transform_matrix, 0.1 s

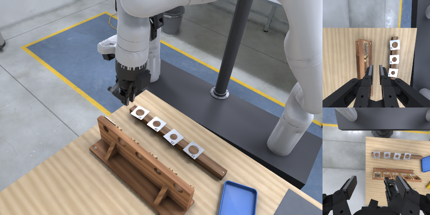R 354 -128 350, 0 0 -100, 0 100 0, 85. L 467 -73 216, -1 -15 -99, -100 7 0, 14. Camera 831 300 719, -56 -40 -73, -61 79 4
right matrix: -1.000 0.001 0.000 0.354 0.001 1.000 0.000 -0.128 0.000 0.000 -1.000 0.350; gripper: 0.085
left matrix: -0.066 -0.998 -0.010 0.467 -0.986 0.066 -0.153 -0.073 0.154 0.000 -0.988 0.216; gripper: 0.014

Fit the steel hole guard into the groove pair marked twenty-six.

done
